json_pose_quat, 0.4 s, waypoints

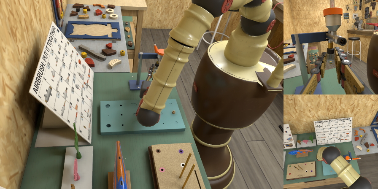R 441 65 119, -24 -97 0, -97 24 -2, 20. Base. Camera 635 855 713, -13 -72 -68, -99 9 10
{"arm": {"position": [0.441, 0.065, 0.119], "rotation": [0.553, 0.431, -0.562, 0.438], "gripper": 0.020}, "base": [0.000, 0.000, 0.000]}

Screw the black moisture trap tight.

{"arm": {"position": [0.433, 0.066, 0.121], "rotation": [0.388, 0.586, -0.396, 0.591], "gripper": 0.017}, "base": [0.000, -0.001, 0.000]}
